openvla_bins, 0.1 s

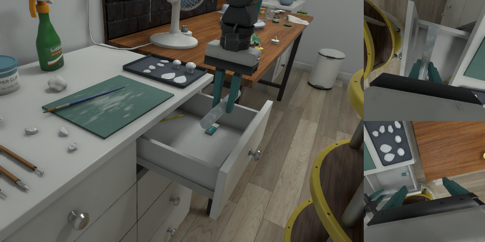R 201 -315 797, -8 85 53, 49 -42 76, 110. L 100 -39 650, -8 85 53, -87 -32 38, 24. Camera 467, 8 -85 -53

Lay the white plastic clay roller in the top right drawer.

128 128 128 128 128 128 255 129 133 131 128 128 128 1
